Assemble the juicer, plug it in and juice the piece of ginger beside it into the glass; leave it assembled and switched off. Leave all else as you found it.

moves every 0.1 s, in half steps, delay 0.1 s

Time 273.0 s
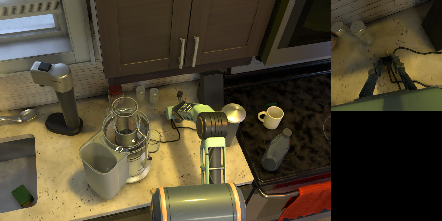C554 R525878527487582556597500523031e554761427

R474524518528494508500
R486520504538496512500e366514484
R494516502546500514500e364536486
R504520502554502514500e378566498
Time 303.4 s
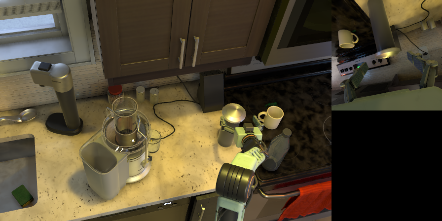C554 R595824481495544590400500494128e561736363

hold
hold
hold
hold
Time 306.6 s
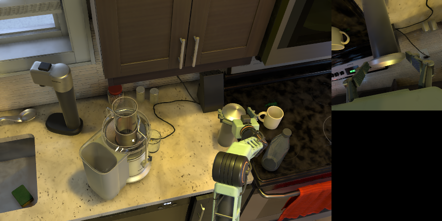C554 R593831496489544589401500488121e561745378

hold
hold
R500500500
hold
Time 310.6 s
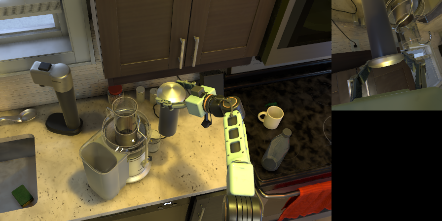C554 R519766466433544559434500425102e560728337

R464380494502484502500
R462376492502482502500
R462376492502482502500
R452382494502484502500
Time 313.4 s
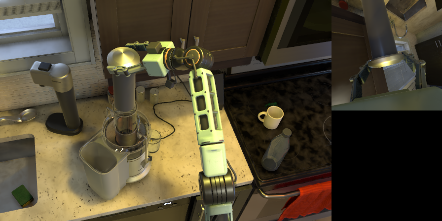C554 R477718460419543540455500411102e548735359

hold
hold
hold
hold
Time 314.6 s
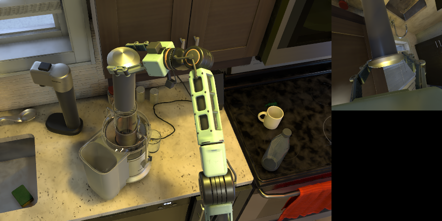C554 R477718460419543540455500411102e548735359

hold
hold
hold
hold
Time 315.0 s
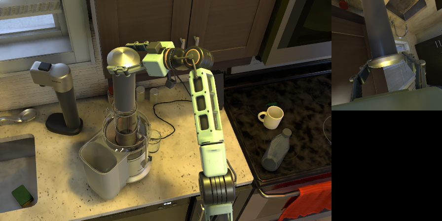C554 R477718460419543540455500411102e548735359

hold
hold
hold
hold
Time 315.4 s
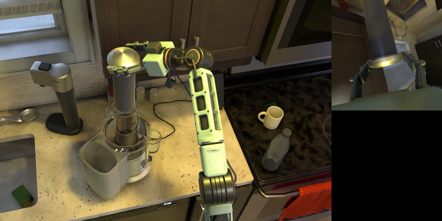C554 R477718460419543540455500411102e548735359

hold
hold
hold
hold
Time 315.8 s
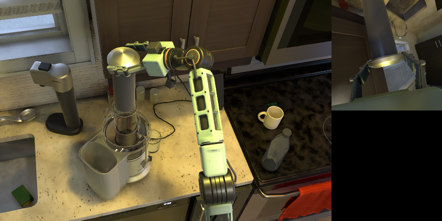C554 R477718460419543540455500411102e548735359

hold
hold
hold
hold
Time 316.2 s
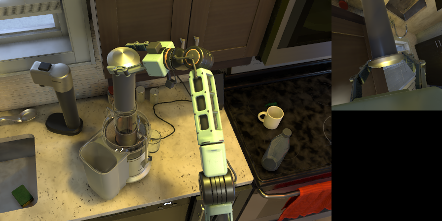C554 R477718460419543540455500411102e548735359

hold
hold
hold
hold
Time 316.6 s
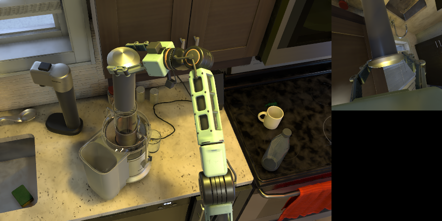C554 R477718460419543540455500411102e548735359

hold
hold
hold
hold
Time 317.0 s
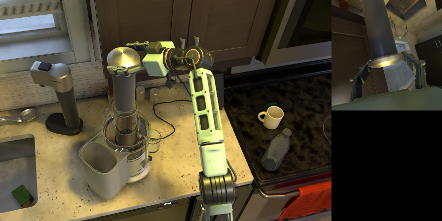C554 R477718460419543540455500411102e548735359

hold
hold
hold
hold
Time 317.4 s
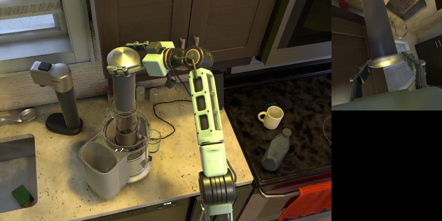C554 R477718460419543540455500411102e548735359

hold
hold
hold
hold
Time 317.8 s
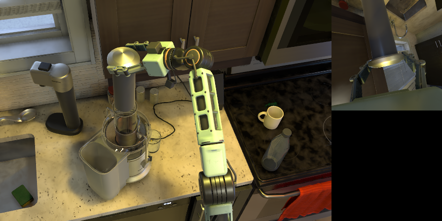C554 R477718460419543540455500411102e548735359

hold
hold
hold
hold
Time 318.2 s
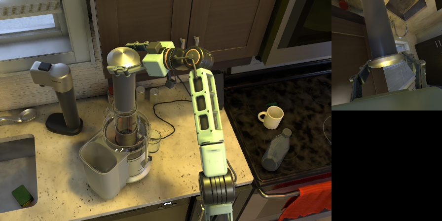C554 R477718460419543540455500411102e548735359

hold
R498512500502500498500
R494524500502502496500
R494528498
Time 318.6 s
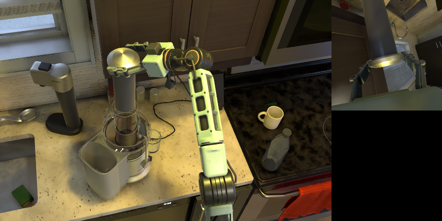C554 R477719460420544541455501411102e548735358

R498528498
R502518500
hold
hold
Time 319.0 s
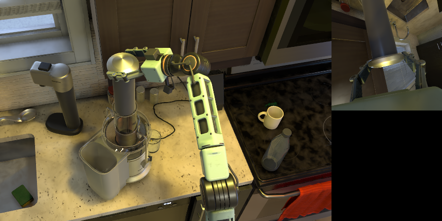C554 R477725460420544542454501411102e548733354

hold
hold
hold
R500544500
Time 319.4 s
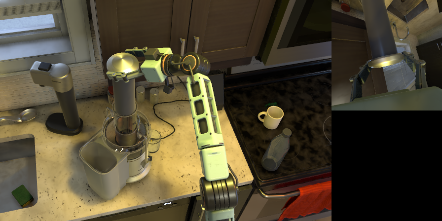C554 R476724460421544541454501411102e548733354

R500590500
R500610498
R502606496
R500608498498498498500
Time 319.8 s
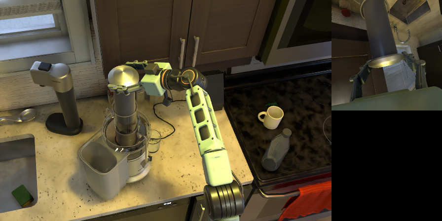C554 R476743460420543542454502411102e551731348

R500608498
R500598500
R500582498
R502562498
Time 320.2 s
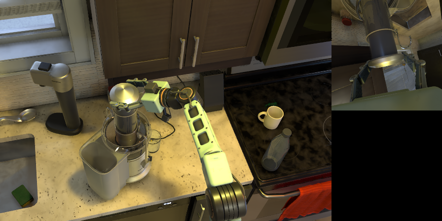C554 R476763460420543541455501411102e552730346

R502544500
R502530500
R502524500
R500520500
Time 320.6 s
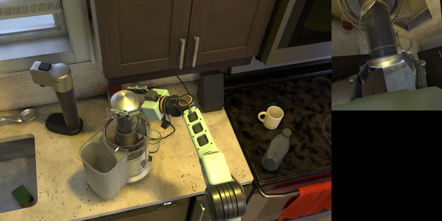C554 R476773460420544541455501411102e551730346

hold
R496520502
hold
hold
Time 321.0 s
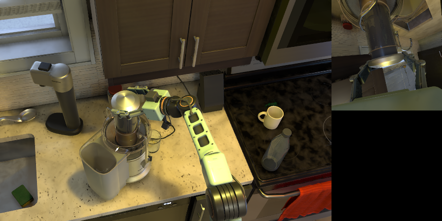C554 R477773459420543541455501411102e552730346

hold
hold
hold
hold
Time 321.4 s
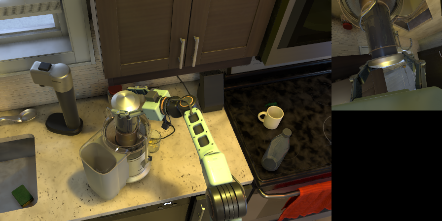C554 R477773459420543541455501411102e552730346

hold
hold
hold
hold
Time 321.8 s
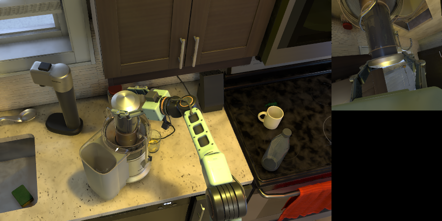C554 R477773459420543541455501411102e552730346

hold
hold
hold
hold
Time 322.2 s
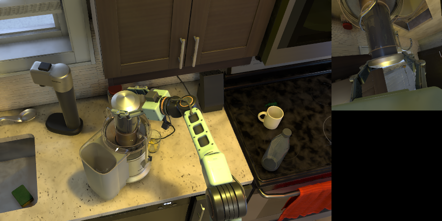C554 R477773459420543541455501411102e552730346

hold
hold
hold
hold
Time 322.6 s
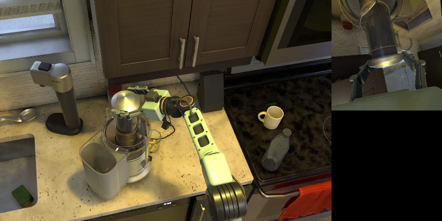C554 R477773459420543541455501411102e552730346

hold
hold
hold
hold
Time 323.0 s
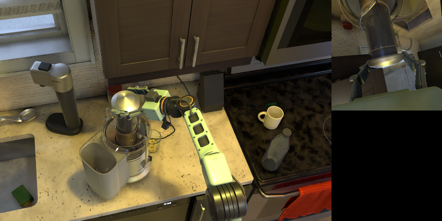C554 R477773459420543541455501411102e552730346

hold
hold
hold
hold
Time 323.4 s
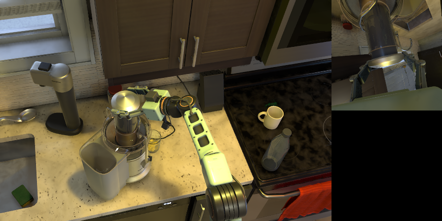C554 R477773459420543541455501411102e552730346

hold
hold
hold
hold
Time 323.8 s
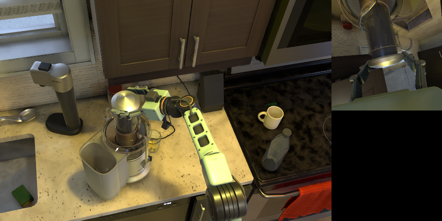C554 R477773459420543541455501411102e552730346

hold
hold
hold
hold
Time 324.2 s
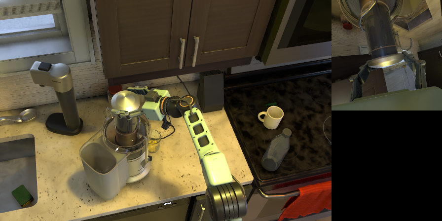C554 R477773459420543541455501411102e552730346

hold
hold
hold
hold
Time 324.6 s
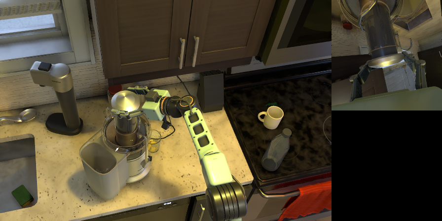C554 R477773459420543541455501411102e552730346

hold
hold
hold
hold
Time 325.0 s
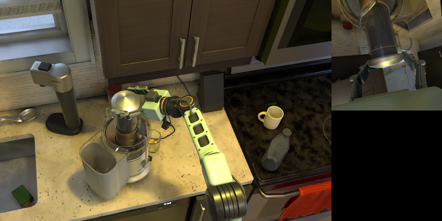C554 R477773459420543541455501411102e552730346

hold
hold
hold
hold
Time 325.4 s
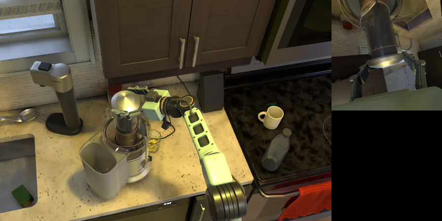C554 R477773459420543541455501411102e552730346

hold
hold
hold
hold
